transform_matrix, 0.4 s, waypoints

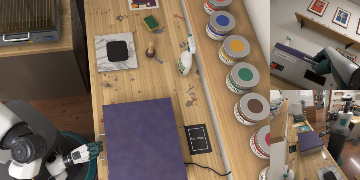R 209 -306 114, 78 -37 -51, 37 -39 85, 0, tips 16 43 122, 21 61 128, 3 54 126, -13 55 123, -21 41 103. Camera 52 -596 1439, 34 22 -91, 60 -80 3
matrix: 0.509 0.366 0.779 0.209 0.845 -0.385 -0.371 -0.306 0.165 0.847 -0.505 0.114; gripper: 0.000; thumb: 0.016 0.043 0.122; index: 0.021 0.061 0.128; middle: 0.003 0.054 0.126; ring: -0.013 0.055 0.123; little: -0.021 0.041 0.103

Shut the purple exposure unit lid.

matrix: 0.492 0.370 0.788 0.210 0.855 -0.377 -0.357 -0.304 0.164 0.849 -0.502 0.118; gripper: 0.040; thumb: 0.015 0.018 0.124; index: 0.021 0.075 0.125; middle: 0.002 0.077 0.125; ring: -0.012 0.070 0.122; little: -0.028 0.076 0.108
